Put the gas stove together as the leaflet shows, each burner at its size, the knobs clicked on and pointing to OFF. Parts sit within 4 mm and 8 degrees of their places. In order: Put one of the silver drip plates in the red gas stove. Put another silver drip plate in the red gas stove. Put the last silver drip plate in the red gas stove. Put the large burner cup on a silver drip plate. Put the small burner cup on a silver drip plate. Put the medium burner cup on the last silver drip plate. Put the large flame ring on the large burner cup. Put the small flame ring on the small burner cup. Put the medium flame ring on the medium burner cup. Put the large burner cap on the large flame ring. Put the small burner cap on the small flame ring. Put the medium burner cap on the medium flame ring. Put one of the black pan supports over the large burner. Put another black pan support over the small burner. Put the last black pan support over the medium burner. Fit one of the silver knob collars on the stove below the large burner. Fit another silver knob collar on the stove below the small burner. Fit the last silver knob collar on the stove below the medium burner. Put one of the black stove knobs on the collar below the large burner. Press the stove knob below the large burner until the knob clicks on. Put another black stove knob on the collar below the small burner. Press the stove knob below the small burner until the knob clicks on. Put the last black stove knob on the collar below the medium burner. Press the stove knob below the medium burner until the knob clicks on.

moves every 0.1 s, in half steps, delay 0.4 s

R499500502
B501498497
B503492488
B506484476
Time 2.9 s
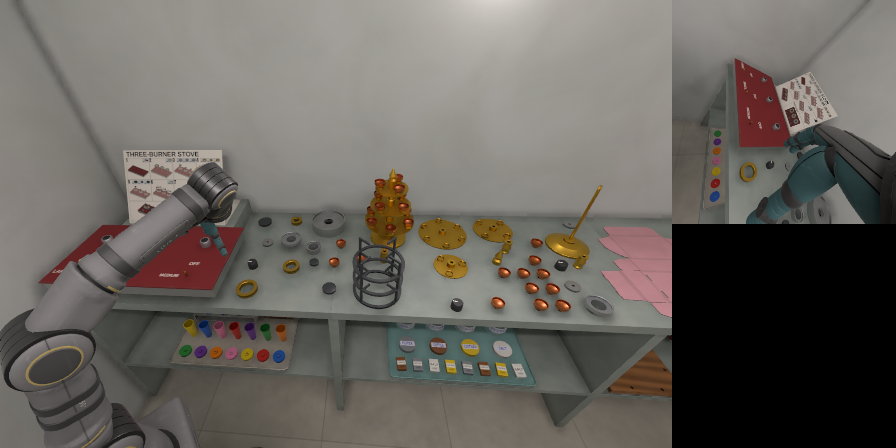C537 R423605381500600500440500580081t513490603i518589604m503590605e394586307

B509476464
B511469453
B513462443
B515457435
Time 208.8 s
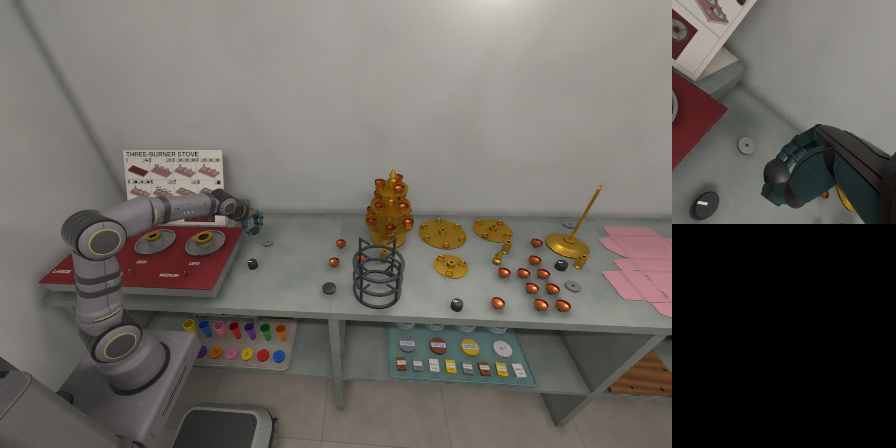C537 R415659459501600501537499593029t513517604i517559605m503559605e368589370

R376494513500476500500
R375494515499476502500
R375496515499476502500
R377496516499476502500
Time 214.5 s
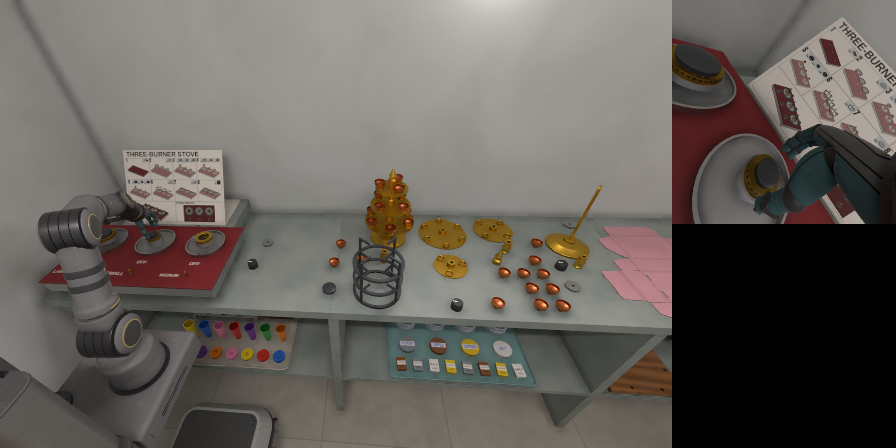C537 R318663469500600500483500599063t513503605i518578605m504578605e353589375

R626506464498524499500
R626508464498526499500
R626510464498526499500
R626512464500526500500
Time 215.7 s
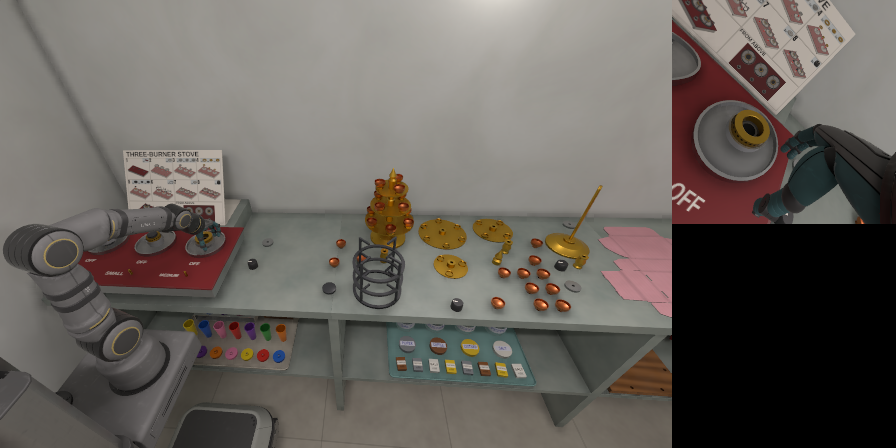C537 R385665449500600501523499597063t513501605i518577605m503577605e357585357

R625514465498526499500
R624514464498528499500
R626514464501528498500
R625514462501526498500
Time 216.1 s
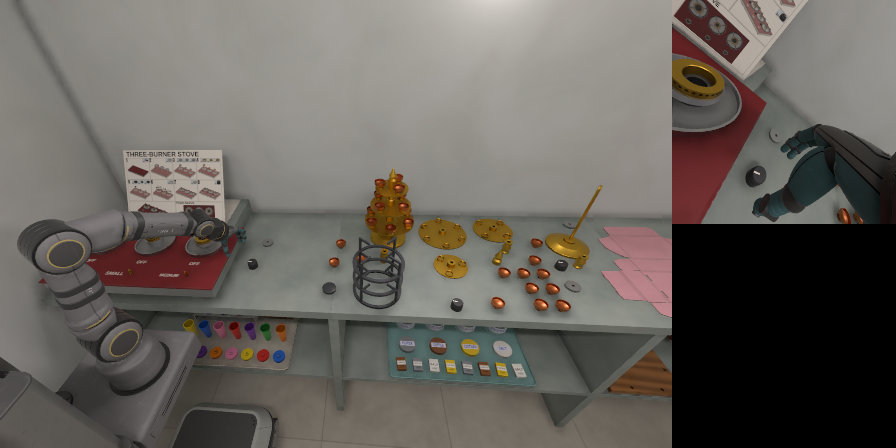C537 R405667444500600501537499593063t513501605i518577605m503577605e360586359

R624514464500526500500
R624516464498526499500
R622518466498526499500
R624522464501526498500
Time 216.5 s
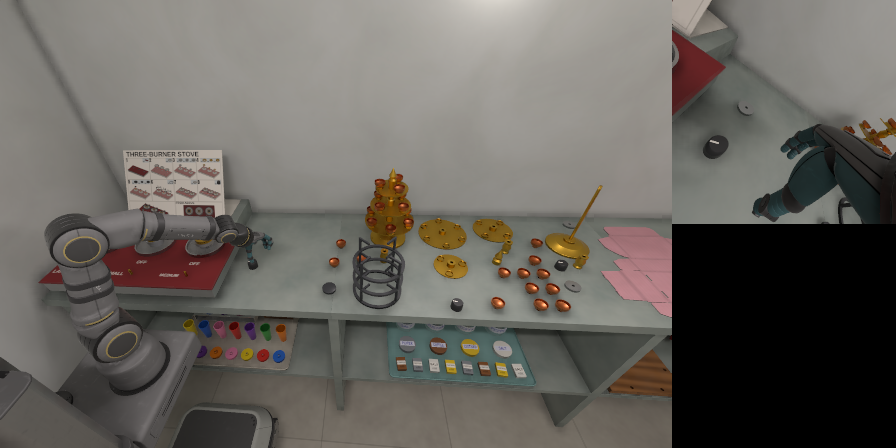C537 R427669437500600500552500585063t513501605i518577605m503577605e366587365

R622526466501524498500
R620534466501520498500e575544520
R613540468498516499500e578550517
R598548472500512500500
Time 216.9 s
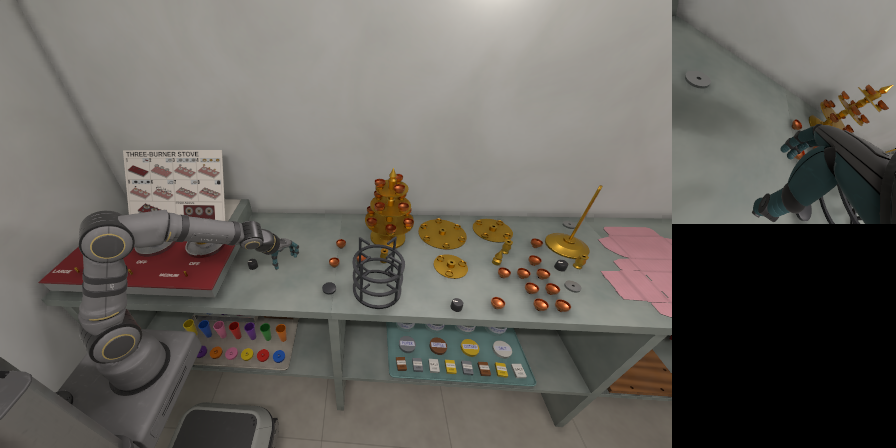C537 R450672431500600500565500576063t513501605i518577605m503577605e375591372

R577552479501508498500
R551548486501504498500
R528540494
R511528499
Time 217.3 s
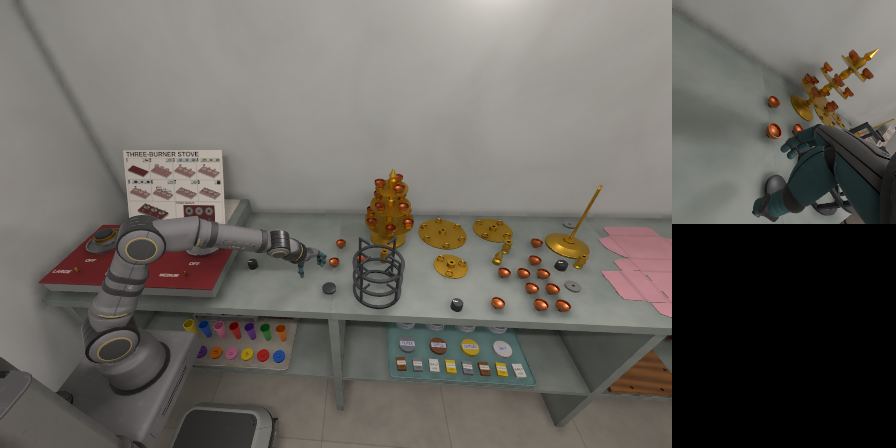C537 R471678424500600500574500567063t513501605i518577605m503577605e389599376

R503516500
hold
hold
hold
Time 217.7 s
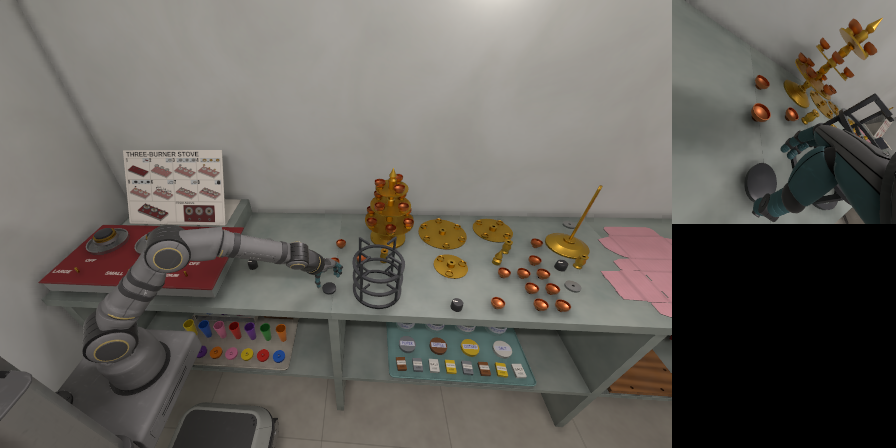C537 R482687421500600500577500564063t513501605i518577605m503577605e398607377

hold
hold
hold
R499500502
hold
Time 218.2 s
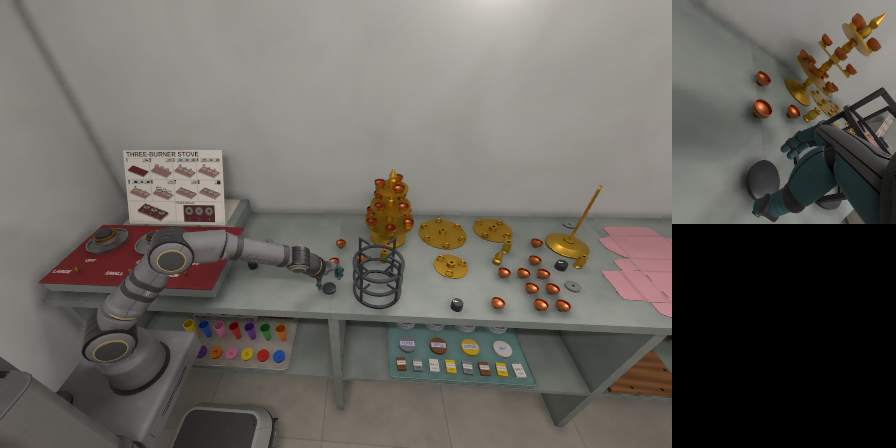C537 R483689421500600500577500564063t513501605i518577605m503577605e399607377

hold
R497508500
R498516499
R498526499
R500530500500502500500
R500526500
R500518500
R500508500
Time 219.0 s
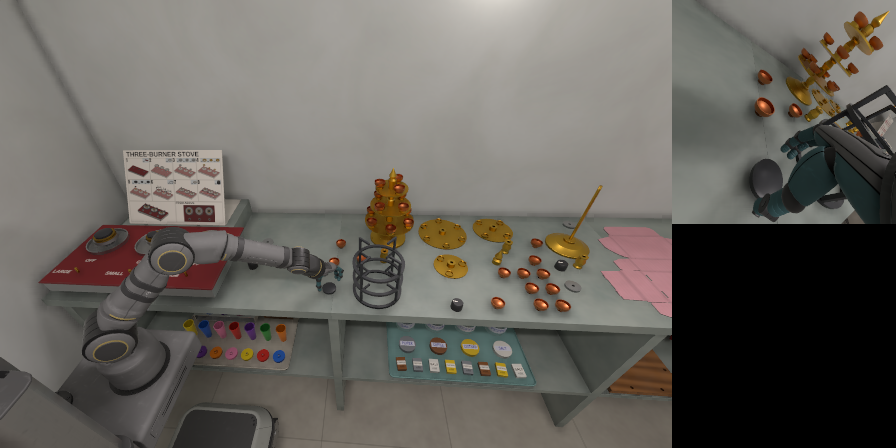C537 R483691421500600500577500564063t513501605i518577605m503577605e399608377

hold
hold
R499500502
hold
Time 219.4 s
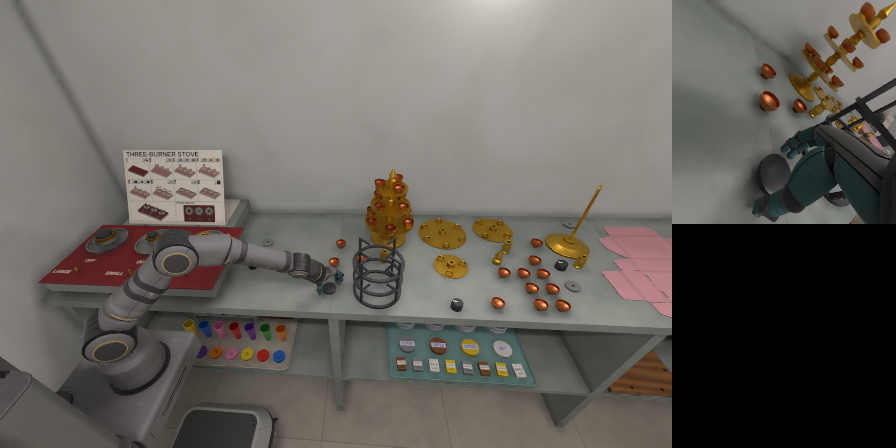C537 R483695421500600500577500564063t513501605i518577605m503577605e401609377

Rt500502500i500497500m500497500
Rt500504500i500495500m500495500
Rt500504500i500495500m500495500
Rt500504500i500495500m500495500
Rt500504500i500495500m500495500
Rt500504500i500495500m500495500
Rt500504500i500495500m500495500
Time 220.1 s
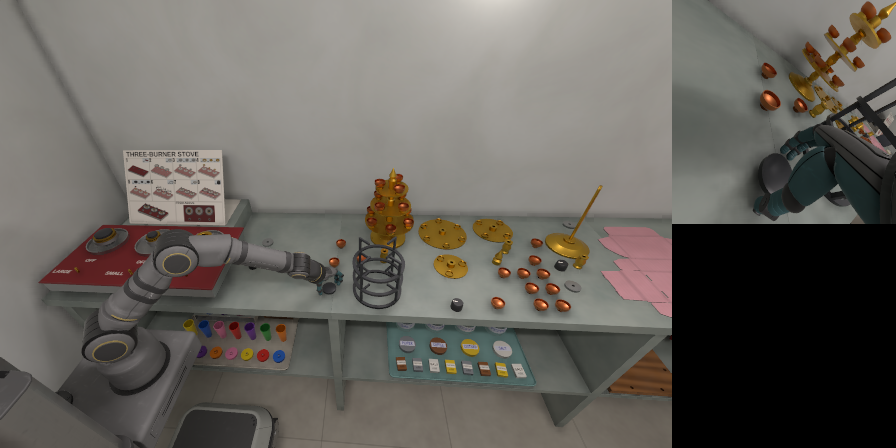C537 R483695421500600500577500564058t513504605i518574605m503574605e401610377

Rt500504500i500495500m500495500
Rt500504500i500495500m500495500
Rt500499500i500501500m500498500
Rt500505500i500498500
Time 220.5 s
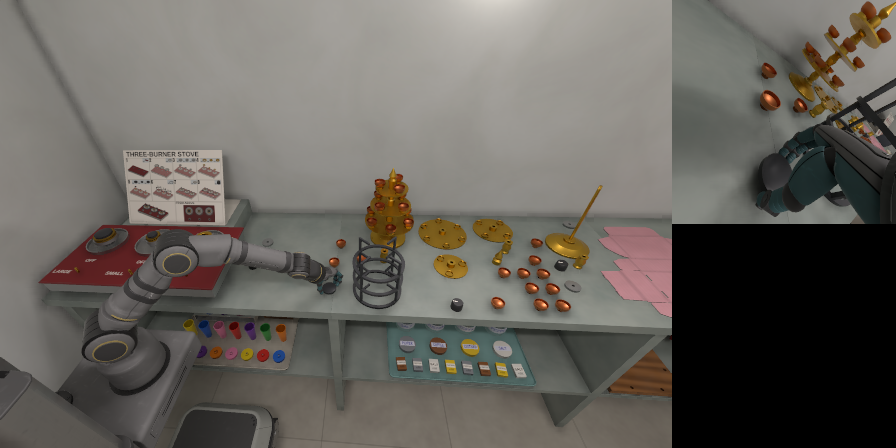C537 R483695421500600500577500564046t513509605i518567605m504567605e401610377

Rt500511499i500495499m500498499
R500498500t501516498i500491499m500497499
R499488502t501514498m500496499
R496472502t501515498i500490499m500494499
R487450507500498500500
R474432510500496500500
R453428519500494500500
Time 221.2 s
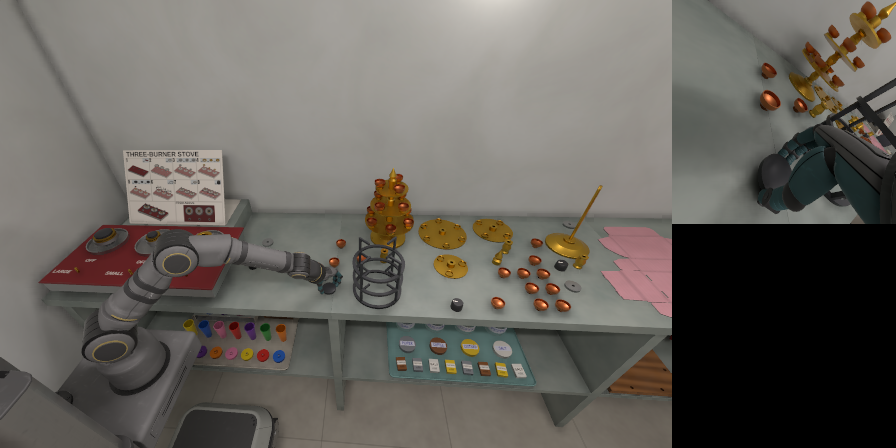C537 R483695421500600500577500564042t513510605i518565605m503566605e401610377

R432430526500492500500
R410438534499486502500
R397444539499482502500
R389452543499478502500
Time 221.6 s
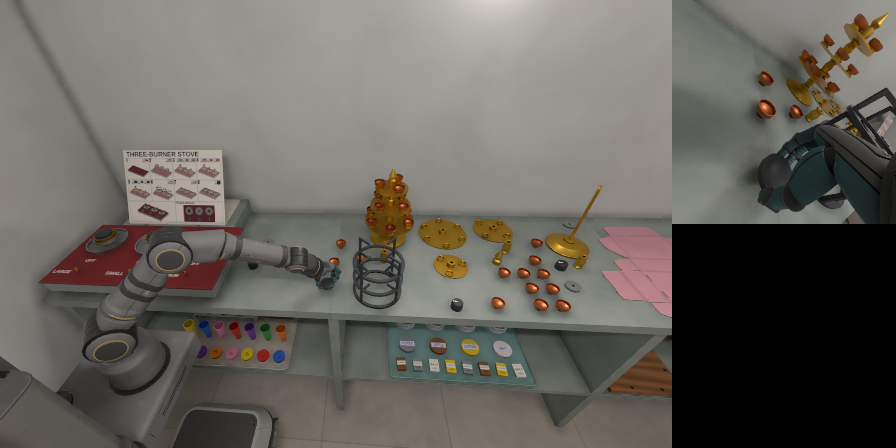C537 R481688422500600500576500564042t513511604i518565606m503565605e397606377

R385458545500478500500
R382466545500478500500
R381470547500478500500
R379474546499478502500
